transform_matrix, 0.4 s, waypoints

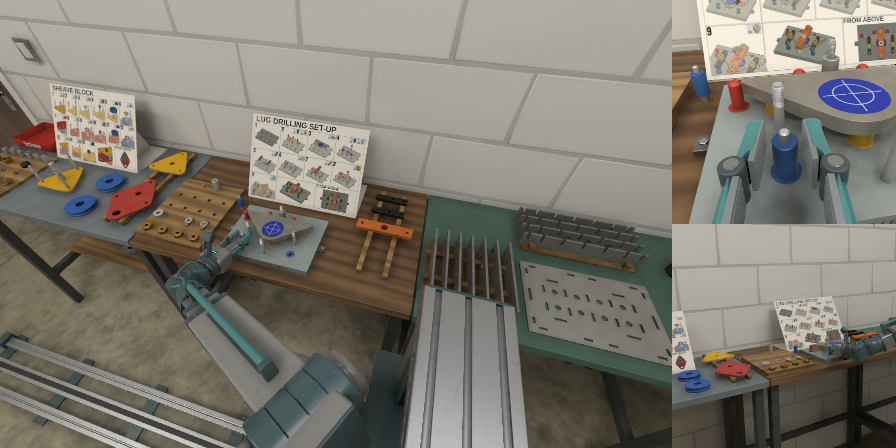R 451 -441 61, -12 -98 -15, -99 12 1, 28. Base. Camera -21 93 786, 20 -67 -72, -96 -29 0
matrix: -0.011 -0.993 -0.119 0.451 -0.149 0.119 -0.982 -0.441 0.989 0.007 -0.149 0.061; gripper: 0.028
base: 0.000 0.000 0.000

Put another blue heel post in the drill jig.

matrix: 0.005 -0.994 -0.107 0.462 -0.440 0.094 -0.893 -0.460 0.898 0.051 -0.437 0.118
base: -0.001 0.000 0.000
